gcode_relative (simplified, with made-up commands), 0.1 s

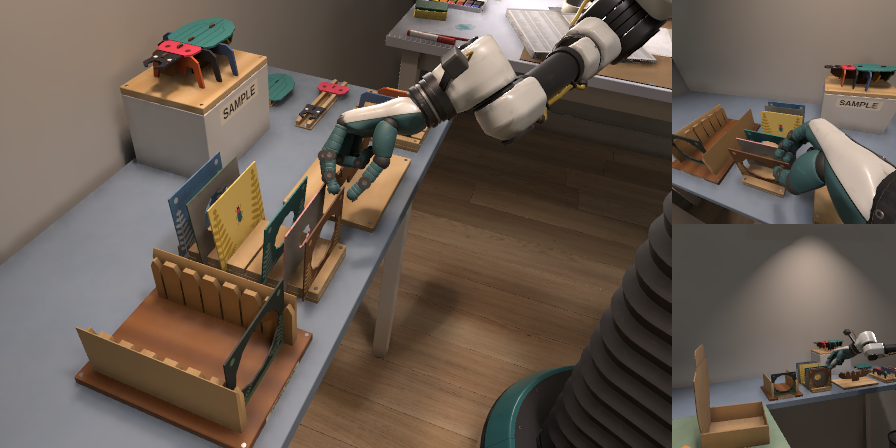R 451 -423 107, 61 22 -76, 44 -89 10, 11, tips 15 34 124, 23 59 125, 7 60 125, -10 40 66, -21 39 60. Base. Camera 847 -7 540, -51 -56 -65, -76 65 4

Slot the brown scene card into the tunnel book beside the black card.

G91 G1 X-0.3 Y0.9 Z-1.5 A0.0 B0.0 C0.0 S10.7
